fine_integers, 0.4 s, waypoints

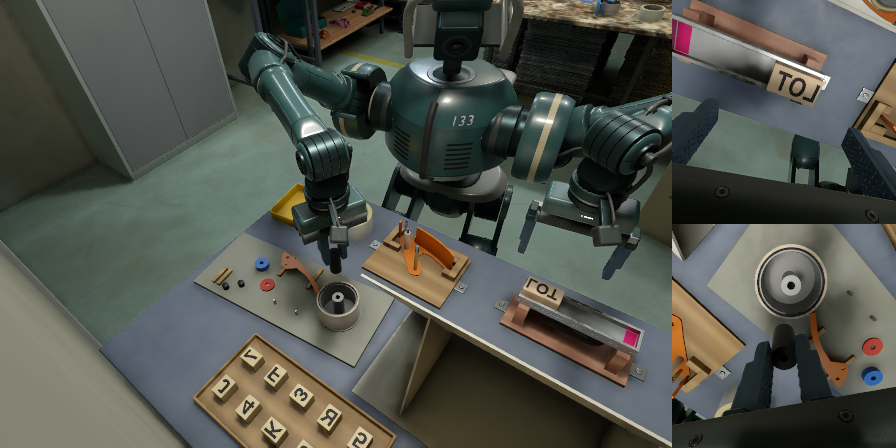R 482 -42 977, 0 0 -100, 81 -58 0, 21. L 352 301 1009, 0 0 -100, 0 -100 0, 110. Base. Camera 869 229 1513, -59 -40 -70, -49 87 -7
48173,-4219,97674,27947,14314,14,2052,35248,30103,100901,-31414,-18,5,11000,0,0,0

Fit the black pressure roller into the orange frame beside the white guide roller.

32919,146,97249,28154,13891,-89,1471,35244,30109,100906,-31412,-20,-7,11000,-11,-6,0
